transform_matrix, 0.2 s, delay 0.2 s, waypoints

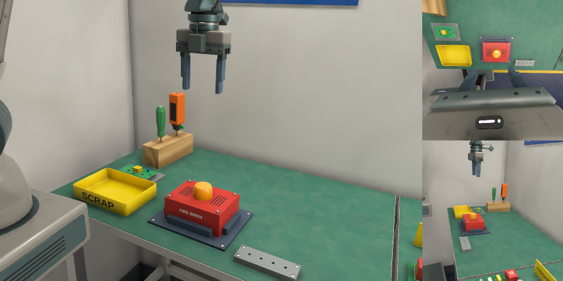R 423 -254 332, 0 0 -100, -1 -100 0, 70. Base. Camera -272 -551 486, 87 34 -35, 38 -93 4
matrix: 1.000 -0.011 -0.001 0.423 -0.011 -1.000 0.000 -0.254 -0.001 0.000 -1.000 0.332; gripper: 0.070
base: 0.000 0.000 0.000

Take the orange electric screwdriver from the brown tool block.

matrix: 1.000 0.000 0.000 0.499 0.000 -1.000 0.000 -0.193 0.000 0.000 -1.000 0.324
